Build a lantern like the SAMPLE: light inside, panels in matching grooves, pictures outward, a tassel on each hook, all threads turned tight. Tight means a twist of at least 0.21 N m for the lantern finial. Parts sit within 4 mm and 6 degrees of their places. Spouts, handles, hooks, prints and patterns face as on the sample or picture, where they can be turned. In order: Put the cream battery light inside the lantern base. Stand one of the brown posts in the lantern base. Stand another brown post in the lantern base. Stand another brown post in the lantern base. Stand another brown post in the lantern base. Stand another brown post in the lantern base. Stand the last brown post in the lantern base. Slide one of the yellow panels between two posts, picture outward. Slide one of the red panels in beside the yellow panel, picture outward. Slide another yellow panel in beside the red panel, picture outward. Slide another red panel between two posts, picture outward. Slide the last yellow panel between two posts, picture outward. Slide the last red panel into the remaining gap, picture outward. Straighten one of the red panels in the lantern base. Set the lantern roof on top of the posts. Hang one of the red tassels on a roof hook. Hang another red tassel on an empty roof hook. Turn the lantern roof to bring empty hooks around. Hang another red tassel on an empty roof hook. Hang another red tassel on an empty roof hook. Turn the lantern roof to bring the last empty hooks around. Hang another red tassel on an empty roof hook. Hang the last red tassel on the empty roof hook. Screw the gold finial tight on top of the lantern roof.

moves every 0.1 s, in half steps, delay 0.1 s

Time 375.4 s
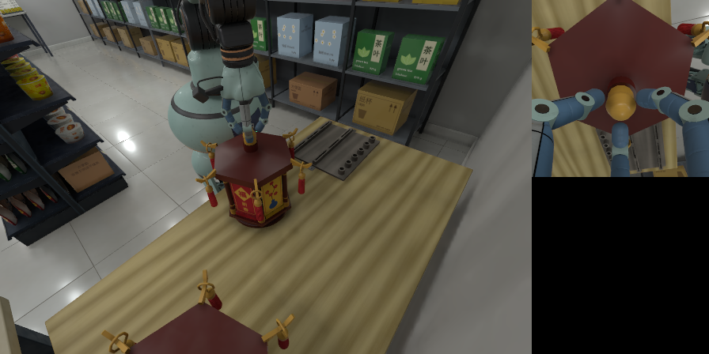C544 R485576367500600500491500600036t500474647i522513647m478513647e469446420

Rt500506500i495497500m505498500
R500500500500502500500
Rm505497500
R500500500500502500500t500506500i495497500m505497500
R500500500500502500500t500505500i495497500m505497500
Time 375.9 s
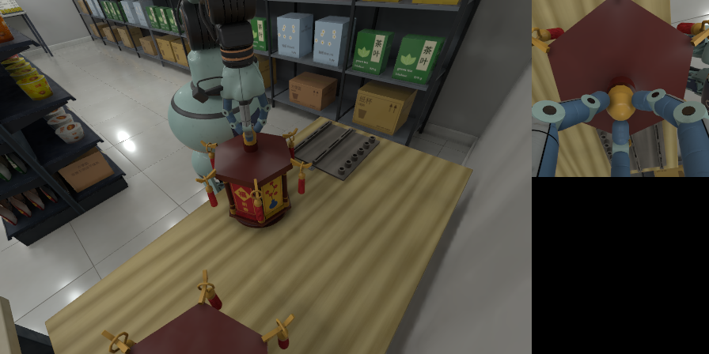C544 R485576367500600500492500600025t500480647i518511647m482510647e469446420

R500502500500504500500t500501499i498499499m501499499
R500506500500512500500t500505497i492495496m507496496
R500506500500548500500m508495496
R500504500500588500500
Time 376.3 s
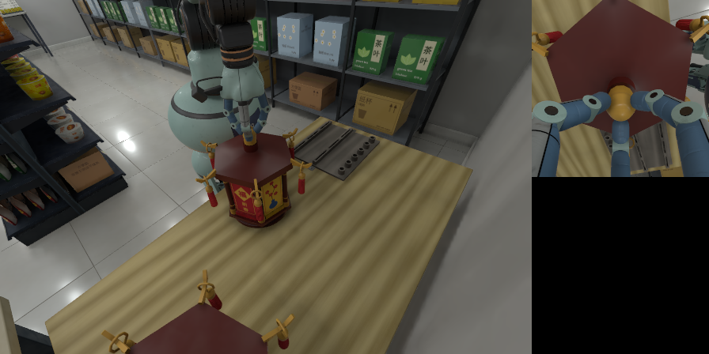C544 R485576367500600500509500600023t500481646i517510647m484510646e469446419

R500502500500608500500m506496497
R500502500500610500500
R500504500500610500500i492497496
R500504500500610500500
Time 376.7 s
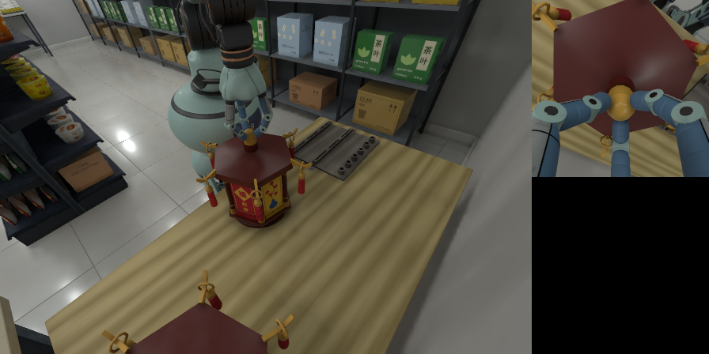C544 R485576367499600500579501562022t500481646i517509647m484510646e469446419

R500502500500612500500
R500502500500614500500
R500502500500612500500
R500502500500610500500
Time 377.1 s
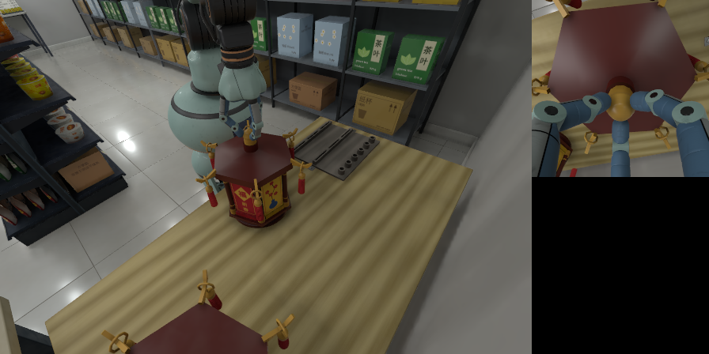C544 R485576367499600500599501484022t500481646i517510646m484510646e469446419

R500502500500612498500
R500502500500610498500
R500502500500610500500
R500502500500610500500
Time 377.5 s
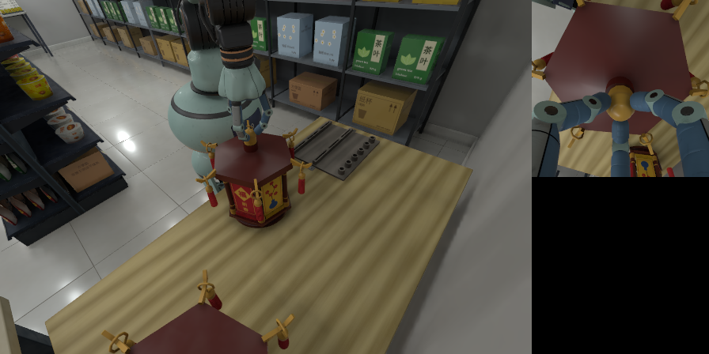C544 R485576367499600500554500416022t500481646i517510646m484510646e469446419

R500502500500610500500
R500502500500610500500
R500502500500610500500
R500502500500610498500
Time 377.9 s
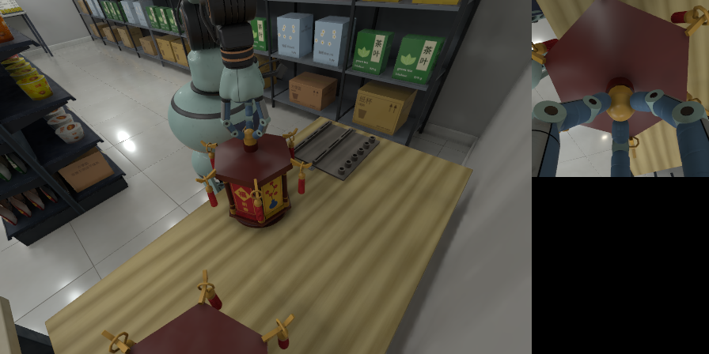C544 R485576367499600500473500404022t500481646i517510646m484510646e469446419

R500502500500610498500
R500502500500612500500
R502502498500610500500
R502502498500610500500i491499497m505494497
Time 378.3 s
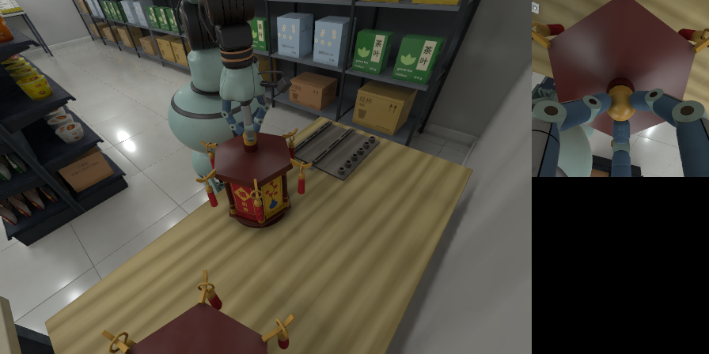C544 R485576367500600500411500454022t500481646i518508646m485511646e469446419

R500502498500610500500
R500502498500610500500
R500502498500610500500t500505498i490501497m503492498
R500502498500604500500
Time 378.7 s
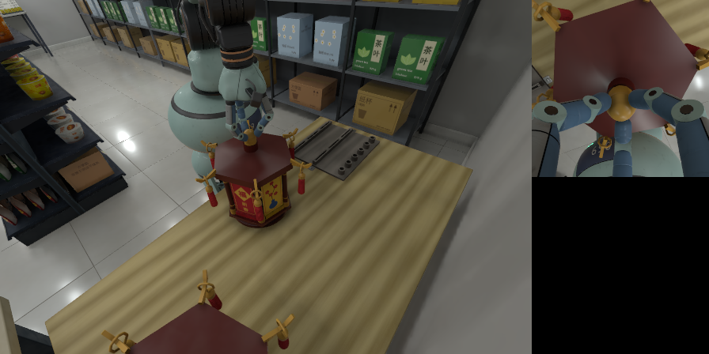C544 R485577367500600500406500535022t500481646i519506646m486513646e469446419

R500500500500564502500i489503497m502489497
R500500500500524502500
R500502500
hold
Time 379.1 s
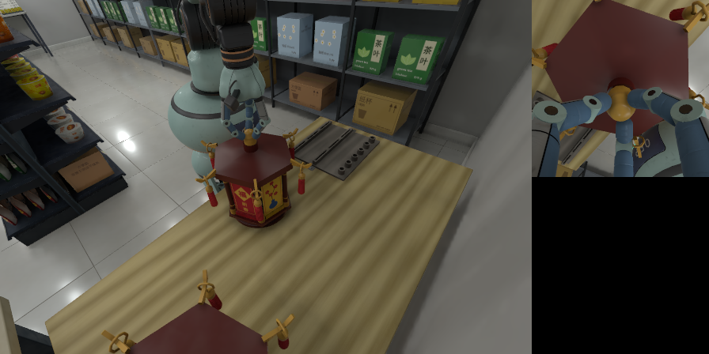C544 R485576367499600500420499560022t500481646i518506646m486513646e469446419

Rt500504499i492502498m502492498
R500502500500500500500t500501500i497501500m501497500
R500502500500498500500t500499500i501501500m499500500
R500504500500498500500t500497500i503502500m497501500
R500506498500490500500t500495500i504503500m495502500
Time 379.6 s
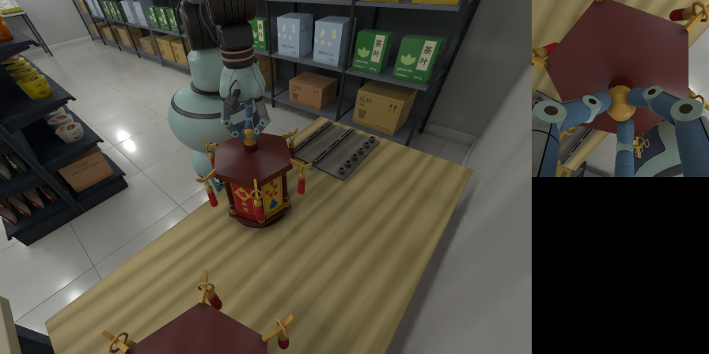C544 R485577367499600500419500559025t500480646i520506646m486515646e469446419

R500504498500456500500t500493500i504506500m492500500
R500502500500420500500t500494500i503507500m491500500
R500500500500402500500t500497500i501504500m492498501
R500500500500400500500i500502500m497499500
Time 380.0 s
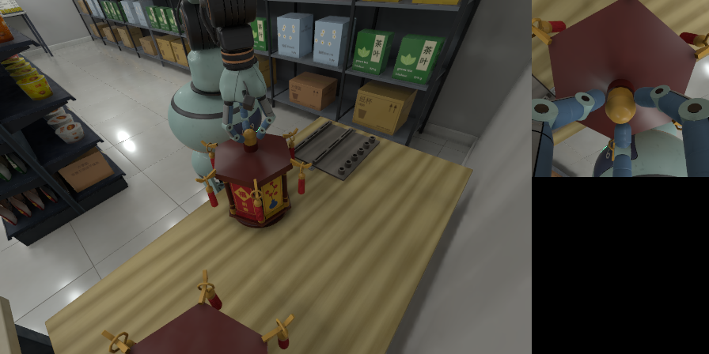C544 R485577367499600500401499512037t500473646i523512646m478514646e469446419

R500500500500400500500t500501500
R500500500500400500500m501499500
R500500500500400500500i499500500
R500500500500400500500
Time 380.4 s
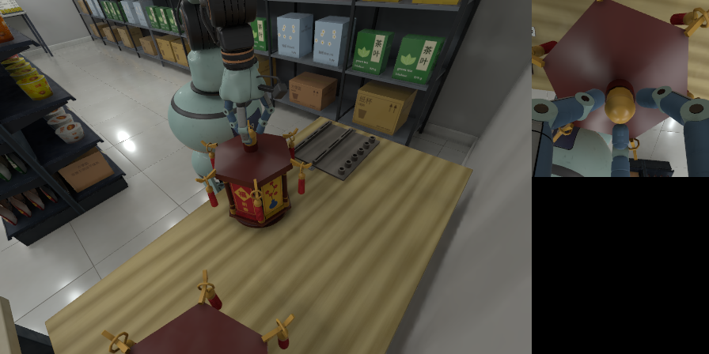C544 R485577367499600500420499441036t500474646i523513646m477513646e469446419

R500500500502400500500
R500500500502406500500
R500500500500442500500
hold
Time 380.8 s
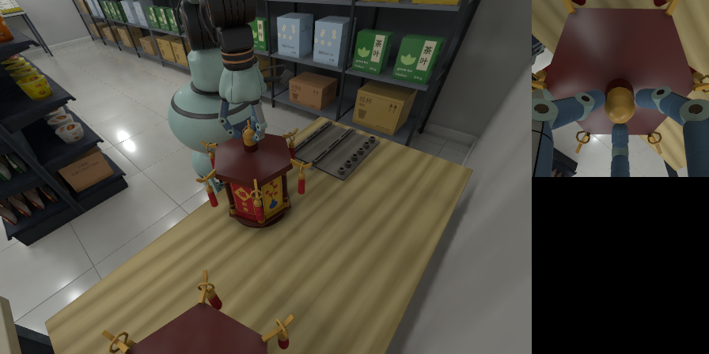C544 R485577367500600500469500405036t500474646i522513646m477513646e469446419

hold
hold
R500500500500500500500t500504500i496498500m504498500
hold
Rt500504500
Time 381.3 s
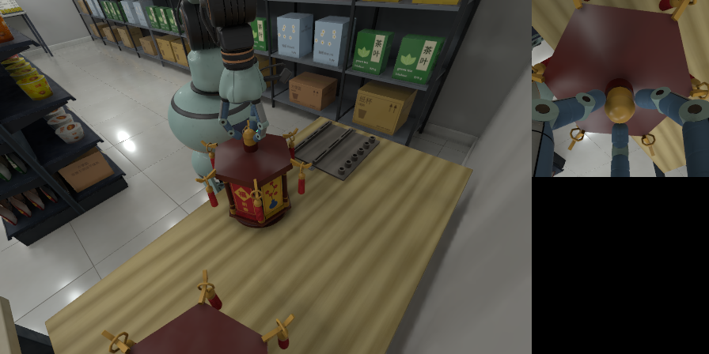C544 R485577367500600500471500404030t500477646i520511646m480512646e469446419

Rt500504500i496498500m504498500
Rt500504500m504498500
Rt500499500i496498500m499500500
Rt500505498i493496497m507496497
hold
R498506500t500507498m508495497
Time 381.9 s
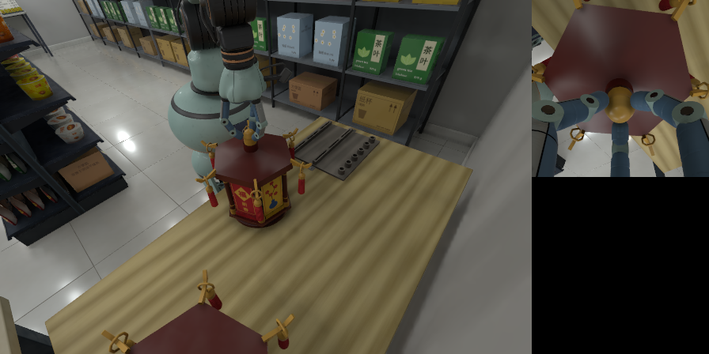C544 R485577367500600500471500404025t500479646i517510646m482510646e469446419

R498512500
R500516500500508500500m507496497
R498514500500522500500
R498514500500532500500
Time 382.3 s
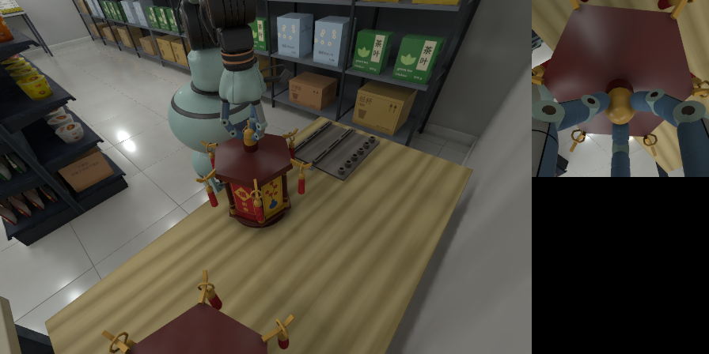C544 R485577367500600500464500407025t500480646i518509646m483511646e469446418

R500514500500536500500i492497498
R500512500500536500500
R500512500500536500500
R500514500500536500500
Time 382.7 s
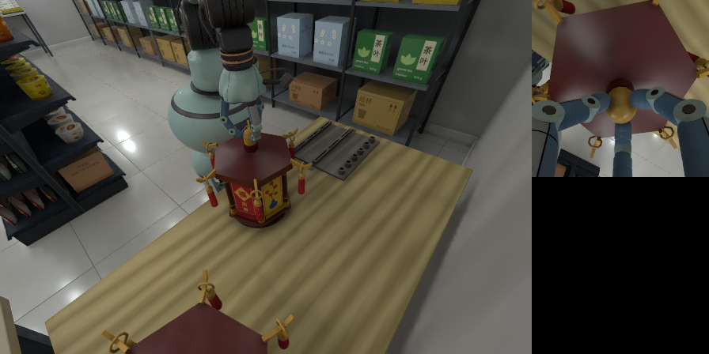C544 R485577367500600499441500419025t500480646i520508646m485513645e469446419

R500514500500536500500
R500512500502536502500
R500512500502536502500
R500514498500530500500
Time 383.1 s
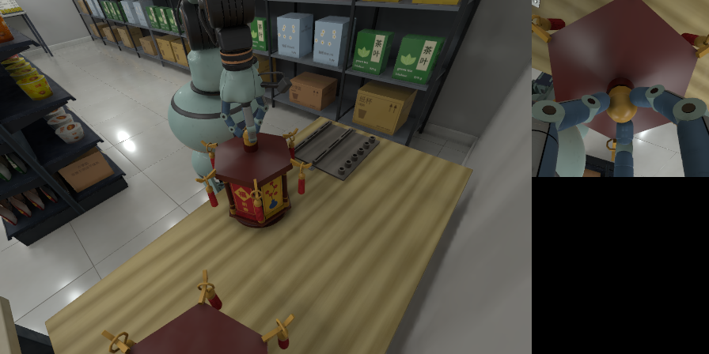C544 R485577367500600500422500437025t500480646i521506646m487514645e469446419

hold
hold
hold
R500512498500516502500
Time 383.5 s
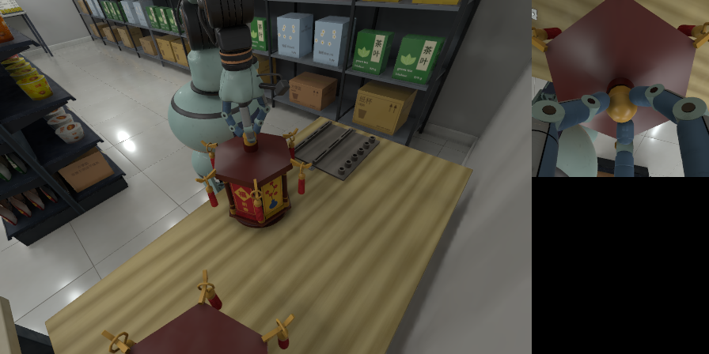C544 R484577367500600499419500442025t500480646i522506646m487514645e469446419

R500512498500528502500
R500514498502532502500
R500514498502534500500
R500512498500534500500
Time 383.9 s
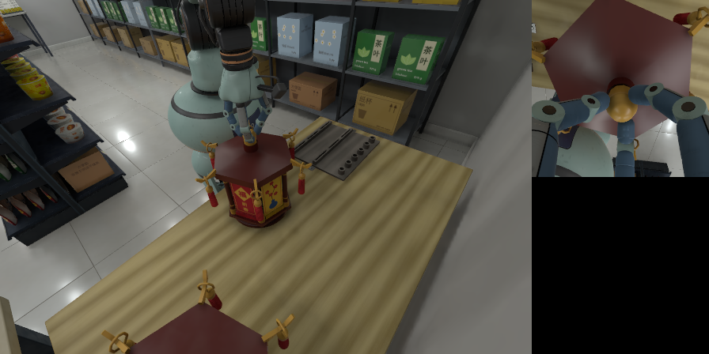C544 R484577368500600500408500460025t500480646i523504646m488514645e469446419

R500512498500532502500
R500514498500522502500
hold
hold
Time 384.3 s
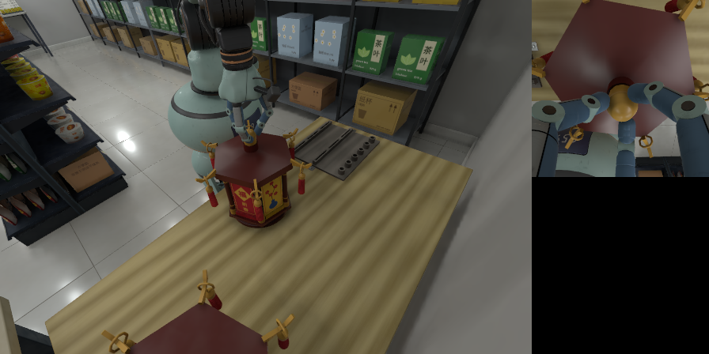C544 R485578368500600499404500473025t500480646i523503646m489514645e469446419

R499512496502518502500
R499512496502536502500
R497512496500542500500
R497512496500540500500
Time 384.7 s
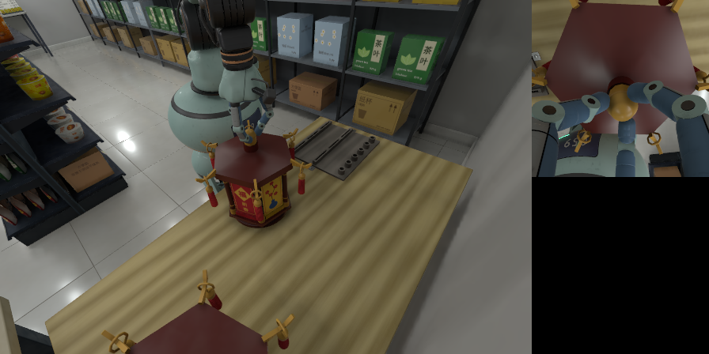C544 R485577368500600500400500492025t500480646i524502646m490514644e469446419

R497512496500526502500
R497512496
hold
hold
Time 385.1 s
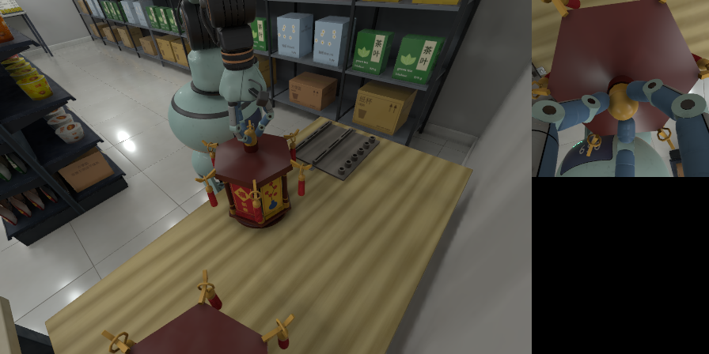C544 R485577368500600499400500502025t500480646i525501646m490513644e469446419

hold
hold
hold
hold
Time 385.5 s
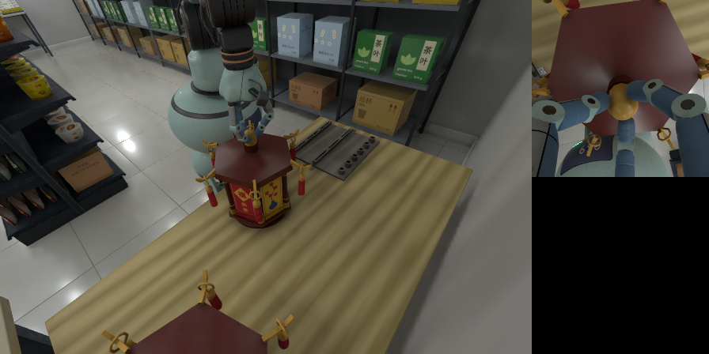C544 R485578368500600499400500502025t500480646i525501646m490513644e469446419

hold
hold
hold
hold
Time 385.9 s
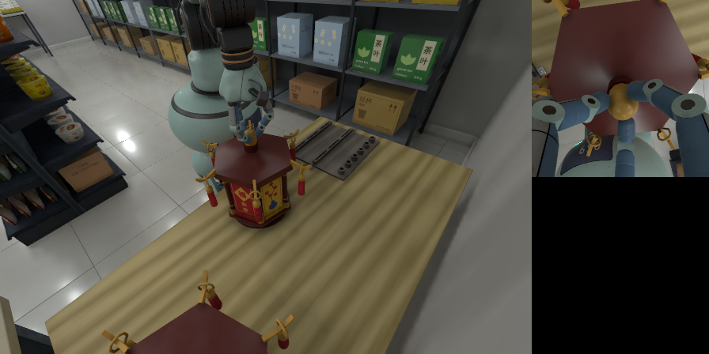C544 R485578368500600499400500502025t500480646i525501646m490513644e469446419

R497512496502502500500
R497512496502488500500
R499510496500474502500
R499508496500468502500
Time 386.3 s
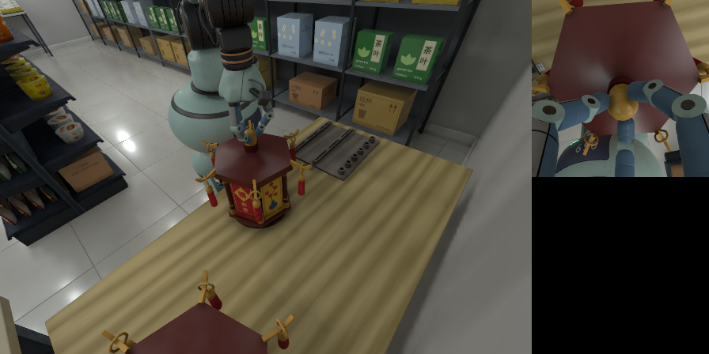C544 R485577368500600499400500491025t500480646i524503646m488513645e469446419

R499506496502466502500
R499504496502468502500i488500497m503495498
R499504496500474500500
R500504498500486500500i491497497m506497498
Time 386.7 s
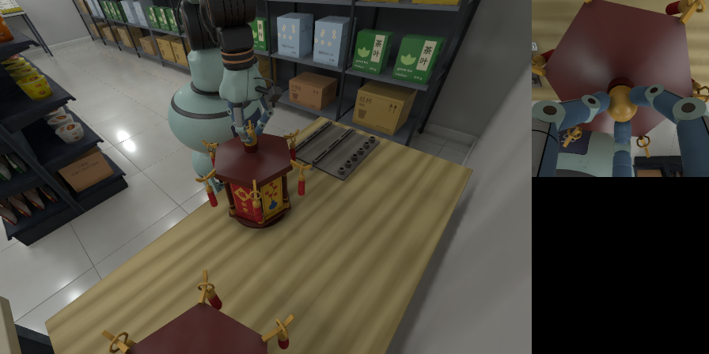C544 R485577367500600500405500468025t500480646i521507647m485511645e469446419

hold
Ri492495497m507499498
hold
hold
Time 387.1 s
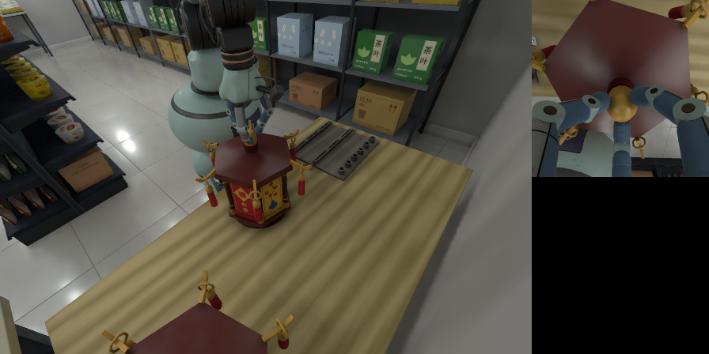C544 R485577367500600500406500466026t500479646i522507647m484511646e469446419

Rt499504498i493497497m506499498
Rt500502499i497499499m502500499
Rt500499500i501500500m499500500
Rt500497500i503501500m497502500
Rt500495500i504502500m496503500
Rt500492500i505506500m493504501
Ri503507500m492503501
Rt500497500i500505500m495501501
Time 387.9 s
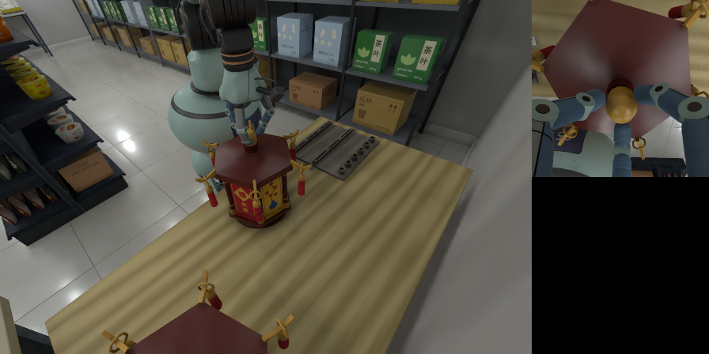C544 R485578367500600500406500466039t500472646i526511647m478514646e470446418

hold
R500498500i498501500
R500496500
R500492500
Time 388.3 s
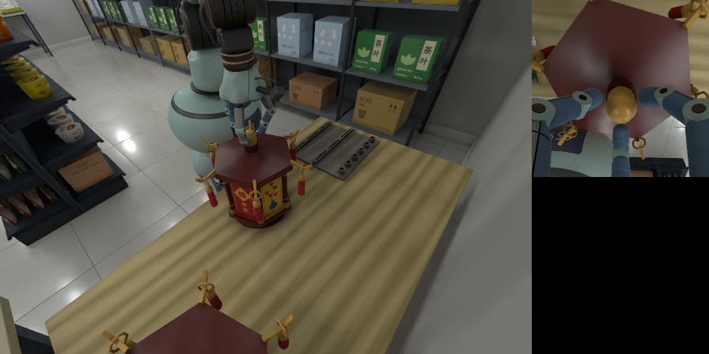C544 R485577367500600500406500466041t500472646i525514646m476515647e469446419

R500486500
R500474500
R500460498
R500440498
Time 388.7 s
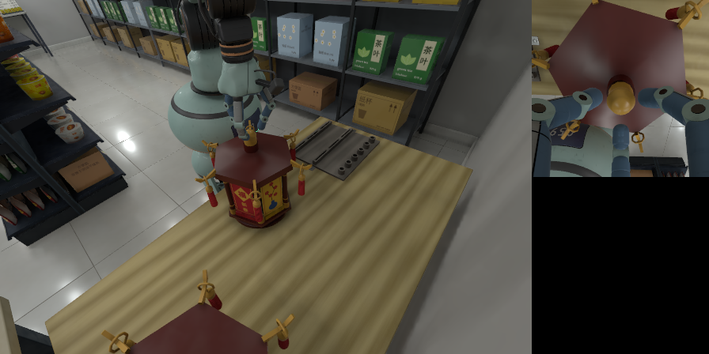C544 R485571367500600500406499466041t500472646i524514646m476515647e468445423

R502424498
R502420498
R500424500
R500442502
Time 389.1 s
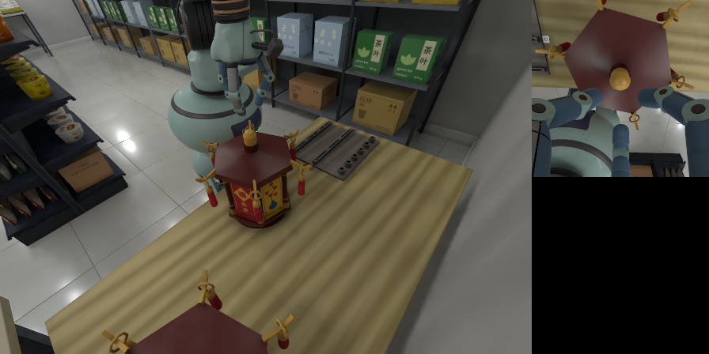C544 R485554366500600499406499467041t500472646i524514646m476515647e463443435

R500460502
R500480500
hold
hold
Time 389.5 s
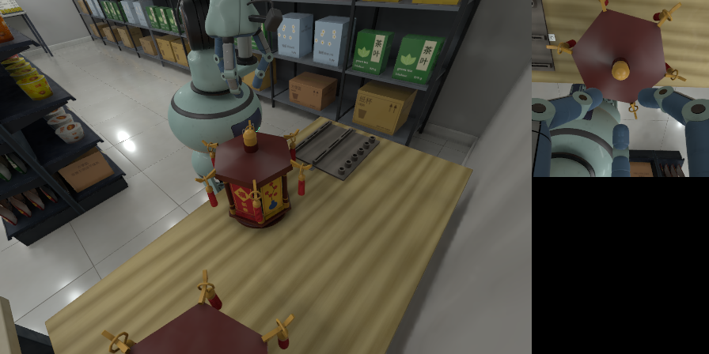C544 R485549367499600500406499467041t500472646i524514646m476515647e462443439

hold
hold
hold
hold
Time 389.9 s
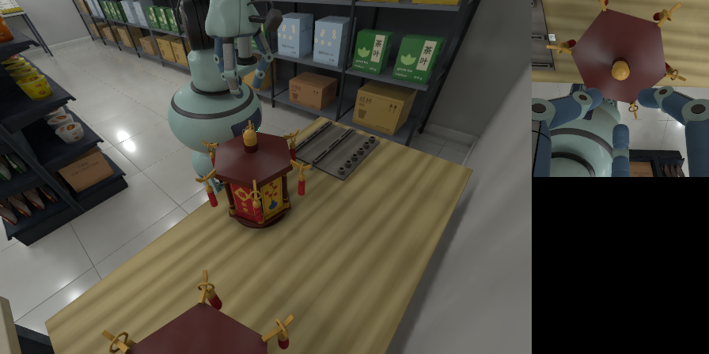C544 R485549367499600500406499467041t500472646i524514646m476515647e462443439

hold
hold
hold
hold
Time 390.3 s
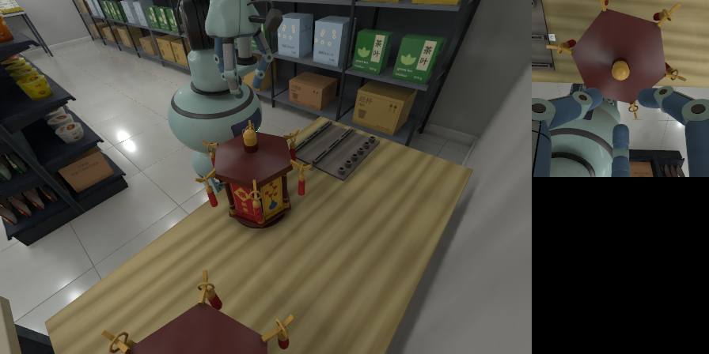C544 R485549367499600500406499467041t500472646i524514646m476515647e462443439

done
